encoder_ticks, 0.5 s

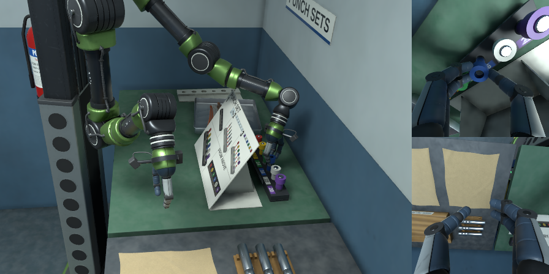R joints 44 -7 138 -15 -94 -162, 307 -479 1098, 0 0 -100, -37 93 0, 34, tips 0 -26 146, 12 25 147, -12 25 147. L joints -14 41 38 36 -93 71, 632 20 917, -1 3 -100, -52 -86 -2, 25, tips 0 21 145, 12 -21 146, -12 -21 146. Torso joints 759. Base. Camera 453 -1310 1798, -5 85 -52, 100 8 4
2548,1971,3621,1873,981,203,34,0,-26,146,12,25,147,-12,25,147,1889,2518,2479,2463,993,2852,25,0,21,145,12,-21,146,-12,-21,146,759,0,0,2048

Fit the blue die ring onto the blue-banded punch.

2548,1971,3621,1873,981,203,34,0,-26,146,12,25,147,-12,26,147,1889,2530,2441,2462,1013,2836,10,0,9,141,12,-13,144,-12,-9,143,759,0,0,2048
